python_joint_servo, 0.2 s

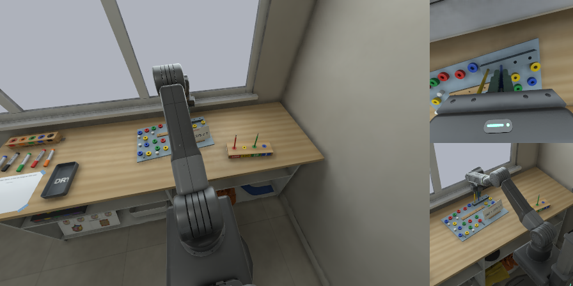R joints -5 72 40 0 68 11, 773 -6 82, 0 0 -100, -11 -99 0, 7. Torso joints 485. Base. Head -11 49. Camera -90 -15 764, 64 -13 -76, -20 -98 0
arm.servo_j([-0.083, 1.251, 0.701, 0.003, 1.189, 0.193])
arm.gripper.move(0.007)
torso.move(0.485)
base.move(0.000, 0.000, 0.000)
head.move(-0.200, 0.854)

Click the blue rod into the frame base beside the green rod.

arm.servo_j([-0.083, 1.241, 0.702, 0.003, 1.199, 0.193])
arm.gripper.move(0.000)
base.move(0.000, 0.000, -0.001)
